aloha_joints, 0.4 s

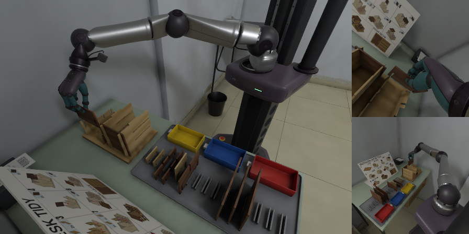R joints 45 79 71 33 -40 62 -46, 742 -257 180, 1 4 -100, 90 43 3, 0, tips 15 40 124, 20 56 125, 4 55 124, -10 40 66, -21 39 60. Torso joints 682. Base. Camera 767 361 558, -44 -61 -66, -79 61 -5
[0.789, 1.371, 1.243, 0.580, -0.695, 1.079, -0.811, 0.00, 0.015, 0.040, 0.124, 0.020, 0.056, 0.125, 0.004, 0.055, 0.124, -0.010, 0.040, 0.066, -0.021, 0.039, 0.060, 0.682, 0.000, 0.000, 0.000]

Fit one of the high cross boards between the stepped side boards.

[0.789, 1.408, 1.234, 0.587, -0.694, 1.047, -0.836, 0.00, 0.016, 0.054, 0.119, 0.020, 0.050, 0.123, 0.004, 0.049, 0.121, -0.010, 0.041, 0.066, -0.021, 0.039, 0.060, 0.682, 0.000, 0.000, 0.000]
